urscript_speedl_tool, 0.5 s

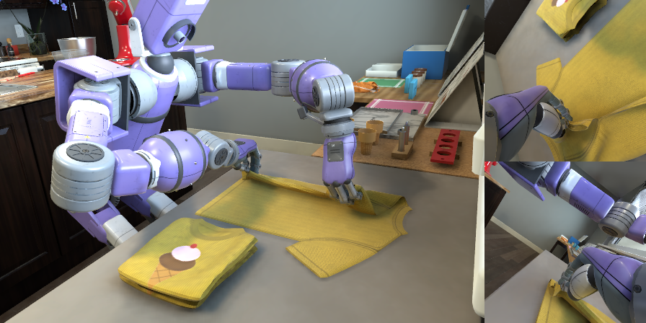R -9 405 978, 23 88 41, 44 -47 76, 0, tips 16 50 120, 22 56 126, 4 54 125, -12 48 122. L 208 385 772, 43 84 33, 35 -49 80, 0, tips 15 -53 119, 24 -58 126, 4 -58 126, -12 -51 122. Base. Camera 442, -2 36 93, 100 5 0

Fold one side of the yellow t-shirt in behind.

speedl(in_tool([0.000, -0.012, 0.009, -0.10, 0.00, 0.00]), a=5) # right
rq_move(254) # right
set_thumb([0.000, 0.000, 0.000]) # right
set_index([0.000, 0.000, 0.000]) # right
set_middle([0.000, 0.000, 0.000]) # right
set_ring([0.000, 0.000, 0.000]) # right
speedl(in_tool([0.008, -0.030, 0.021, -0.10, -0.07, 0.05]), a=5) # left
rq_move(255) # left
set_thumb([0.000, 0.000, 0.000]) # left
set_index([0.000, 0.000, 0.000]) # left
set_middle([0.000, 0.000, 0.000]) # left
set_ring([0.000, 0.000, 0.000]) # left
set_base([0.000, 0.000, 0.000])
